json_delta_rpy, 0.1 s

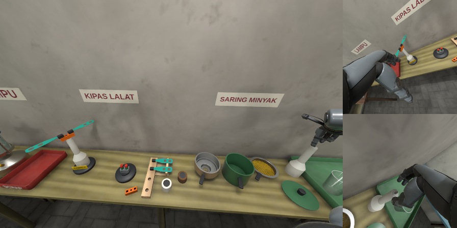R 366 -888 263, 0 -6 -100, 18 -98 6, 48, tips 17 14 123, 26 79 125, 6 79 124, -13 40 67. L 406 430 454, 0 0 -100, -100 0 0, 96, tips 17 13 122, 29 -106 123, 6 -107 125, -18 -107 121. Base. Camera 137 -24 697, 83 -23 -51, -26 -96 0

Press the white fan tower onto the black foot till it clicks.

{"right": {"grip": 0.50}}
